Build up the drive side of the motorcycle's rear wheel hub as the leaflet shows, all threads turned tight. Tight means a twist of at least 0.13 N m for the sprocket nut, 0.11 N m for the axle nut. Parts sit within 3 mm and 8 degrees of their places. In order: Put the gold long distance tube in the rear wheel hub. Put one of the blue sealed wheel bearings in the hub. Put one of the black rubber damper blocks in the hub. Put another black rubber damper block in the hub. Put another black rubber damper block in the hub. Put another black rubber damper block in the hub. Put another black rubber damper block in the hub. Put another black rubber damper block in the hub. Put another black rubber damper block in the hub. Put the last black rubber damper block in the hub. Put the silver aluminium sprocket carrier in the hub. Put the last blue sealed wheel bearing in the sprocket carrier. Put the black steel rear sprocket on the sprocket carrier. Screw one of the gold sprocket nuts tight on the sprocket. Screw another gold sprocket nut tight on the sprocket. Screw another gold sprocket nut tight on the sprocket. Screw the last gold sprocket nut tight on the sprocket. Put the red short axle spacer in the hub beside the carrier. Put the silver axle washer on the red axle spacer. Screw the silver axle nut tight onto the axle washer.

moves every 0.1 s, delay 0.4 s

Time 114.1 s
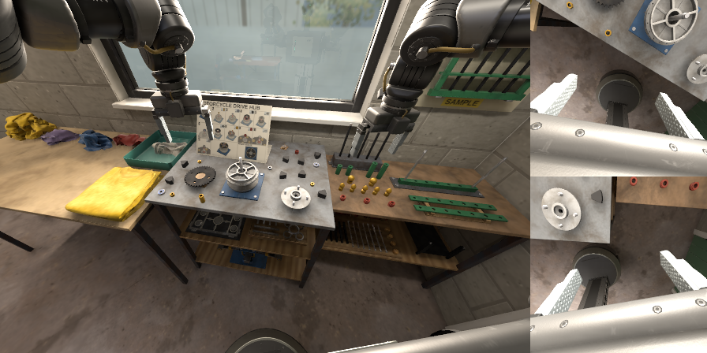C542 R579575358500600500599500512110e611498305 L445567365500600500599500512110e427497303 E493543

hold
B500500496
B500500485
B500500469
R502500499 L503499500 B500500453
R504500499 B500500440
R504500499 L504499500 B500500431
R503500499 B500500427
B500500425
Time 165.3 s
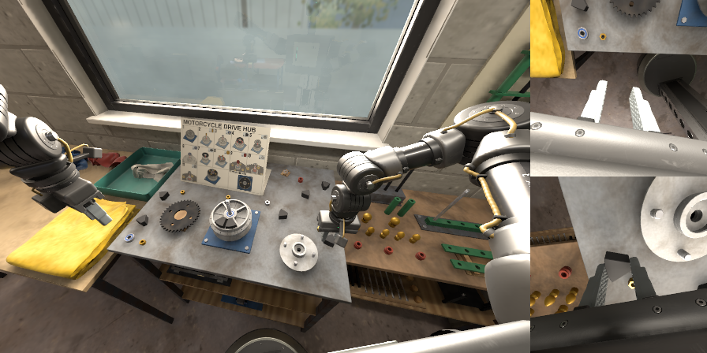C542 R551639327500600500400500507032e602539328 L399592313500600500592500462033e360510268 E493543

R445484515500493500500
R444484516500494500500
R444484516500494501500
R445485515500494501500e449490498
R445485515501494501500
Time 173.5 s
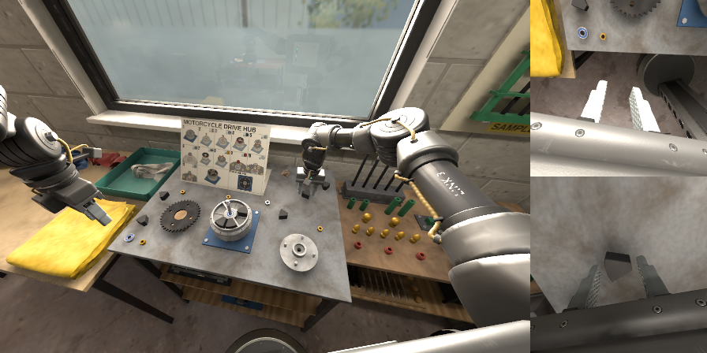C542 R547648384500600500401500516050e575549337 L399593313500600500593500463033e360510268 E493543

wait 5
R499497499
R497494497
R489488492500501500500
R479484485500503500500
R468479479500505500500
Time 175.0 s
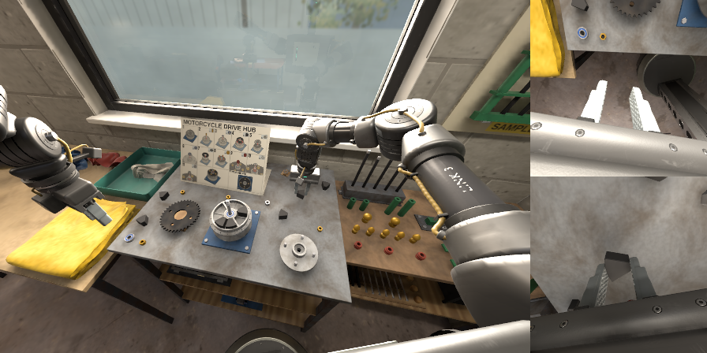C542 R535639377500600500402500521032e574543337 L399592313500600500593500463033e360510268 E493543

R454477469499509500500e471485498
R454477469500509500500e468481496
R454477469500509500500e466479494
R454477468500509500500e464479492
R453479468500509500500e462477489
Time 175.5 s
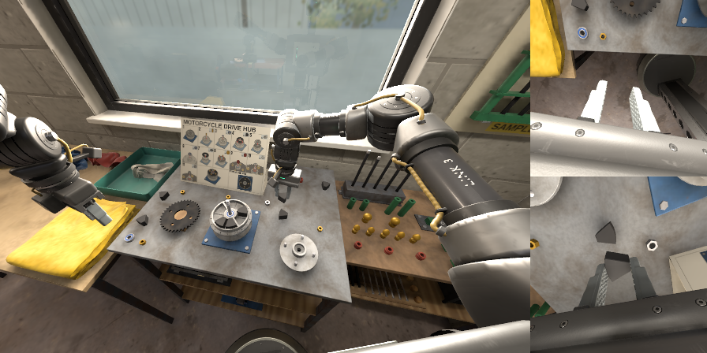C542 R513627362500600500407500536032e564536336 L399592313500600500593500463033e360510267 E493543

R455483469499508500500e462483489
R460490473499507500500e465491490
R466498477500506500500
R476504484500505500500
R485506490500503501500
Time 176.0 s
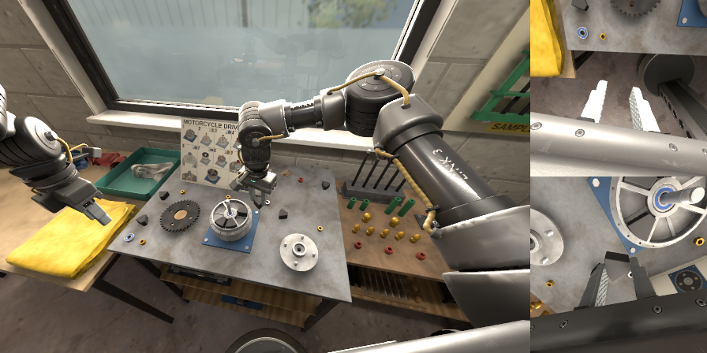C542 R490617347500600500413500549032e546526332 L399592313500600500593500463033e360510268 E493543

R493507495
R498506498
hold
R500501500
hold
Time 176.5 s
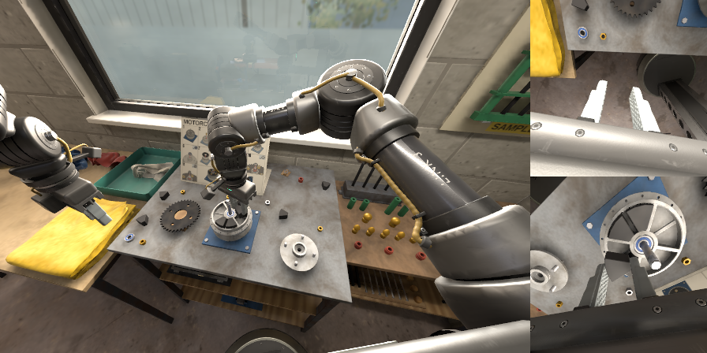C542 R479618339500600500417500555032e536528330 L399592313500600500593500463033e361510268 E493543

hold
hold
R501505500500501500500
R501510499
R500513499
R500512500
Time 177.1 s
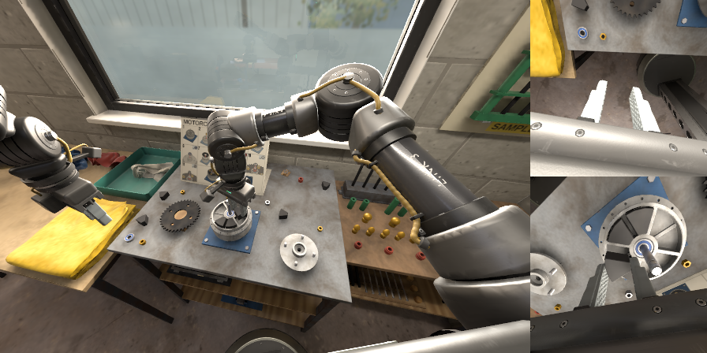C542 R479619339500600500417500555032e536528330 L399592313500600500593500463033e360510268 E493543

R500511500
R500510499
R500509499
R500508499
R500506500
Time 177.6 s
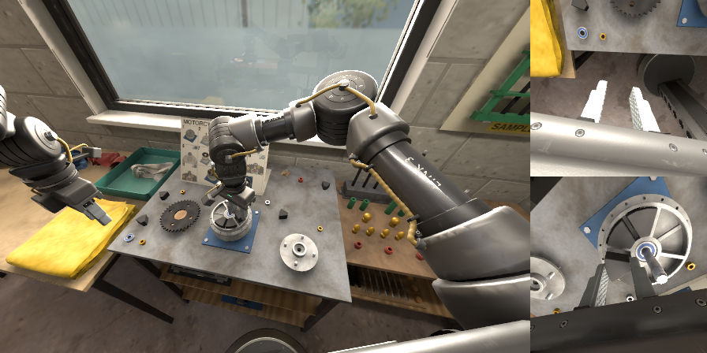C542 R479624339500600500417500556032e535532331 L399592313500600500593500463033e360510267 E493543

R500504500
R500503500
R500502499500500500510
R500501499500500500507
R500500500
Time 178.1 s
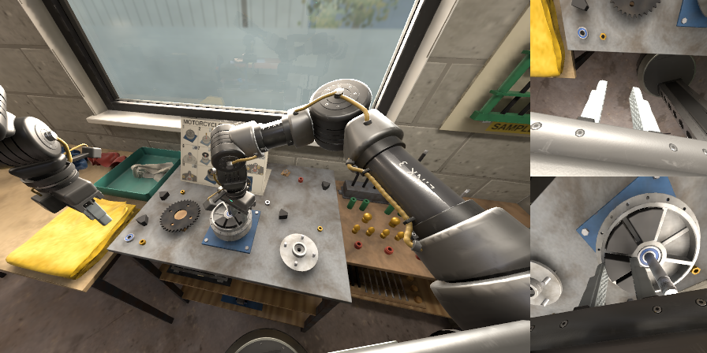C542 R479628339500600500417500556032e535535331 L399592313500600500593500463033e360510267 E493543

hold
hold
hold
R502490499
R505481499500501500511
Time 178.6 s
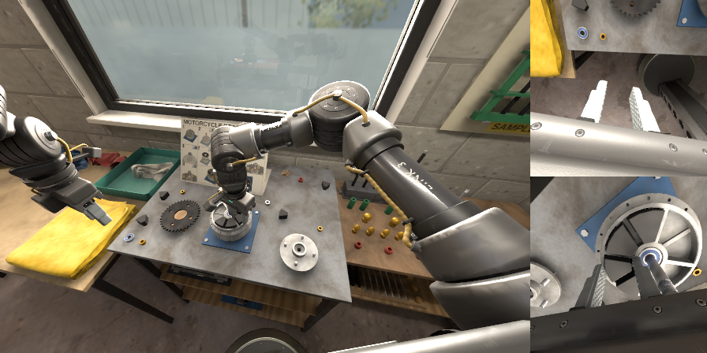C542 R479629338500600500417500556039e535535331 L399592313500600500593500463033e360510268 E493543

R516479506500503500500
R529485515500507500500
R540494524500512500500
R545502529500517500500e539500508
R547508530500519500500e539504507
R548509530500521500500e539506506
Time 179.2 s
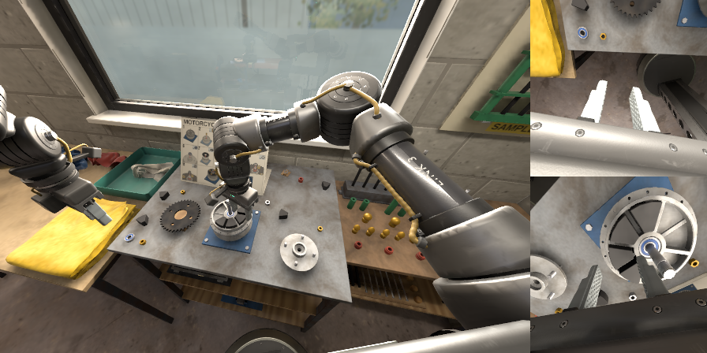C542 R486622342500600500421500561050e541531332 L399592313500600500593500463033e361510268 E493543

R547509529500522500500
R547509530500522500500
R548510530500523500500
R547509530500523499500
R548509530500524499500
